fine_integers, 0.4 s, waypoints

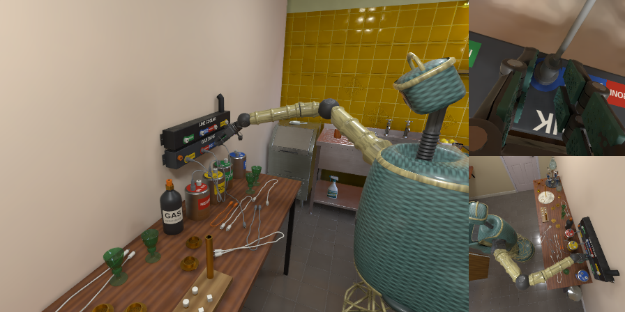R 1036 -437 322, 74 2 -67, -3 100 0, 30. Base. Camera 256 916 804, 42 -84 -35, -89 -45 1
103613,-43710,32171,-346,23016,138,2953,0,0,0

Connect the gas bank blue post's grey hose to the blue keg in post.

99068,-41966,33497,-396,22967,100,2952,-3,0,-4
